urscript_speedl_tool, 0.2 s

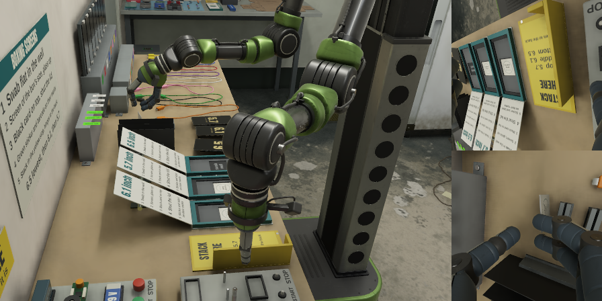R -252 570 1273, -42 90 9, 85 37 37, 13, tips 0 -15 145, 12 14 146, -12 15 146. L 76 521 647, 14 77 62, -18 64 -75, 126, tips 0 75 145, 12 -74 147, -12 -74 147. Base. Camera 1463, 2 50 87, 100 -5 0

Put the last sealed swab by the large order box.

speedl(in_tool([0.006, 0.030, 0.064, 0.03, 0.01, 0.05]), a=5) # right
rq_move(229) # right
set_thumb([0.000, 0.000, 0.000]) # right
set_index([0.000, 0.000, 0.000]) # right
set_middle([0.000, 0.000, 0.000]) # right
speedl(in_tool([0.000, 0.000, 0.000, 0.00, 0.00, 0.00]), a=5) # left
rq_move(0) # left
set_thumb([0.000, 0.000, 0.000]) # left
set_index([0.000, 0.000, 0.000]) # left
set_middle([0.000, 0.000, 0.000]) # left
set_base([0.000, 0.000, 0.00])
